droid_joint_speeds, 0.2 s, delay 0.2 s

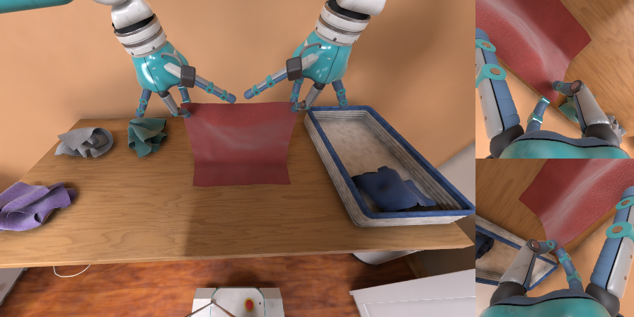R joints 90 42 -105 102 81 -49 81, 463 -115 169, 18 14 -97, 98 1 19, 0, tips 0 -3 121, 99 0 106, 0 7 121, -98 0 107. L joints 55 36 -60 101 -120 81 -112, 461 105 157, 17 -19 -97, -98 -1 -17, 0, tips 0 4 121, 98 0 107, 0 -9 123, -99 0 106. Torso joints 631. Base. Head 0 48. Camera 155 0 354, 67 0 -74, 0 -100 0

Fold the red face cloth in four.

[-0.11, -0.13, -0.01, -0.29, -0.09, 0.08, -0.09, 1.00, 0.000, 0.000, 0.000, 0.000, 0.000, 0.000, 0.000, 0.000, 0.000, 0.000, 0.000, 0.000, 0.00, -0.09, -0.05, -0.31, -0.06, -0.18, -0.18, 1.00, 0.000, 0.000, 0.000, 0.000, 0.000, 0.000, 0.000, 0.000, 0.000, 0.000, 0.000, 0.000, 0.000, 0.000, 0.000, 0.00, 0.00, 0.00]
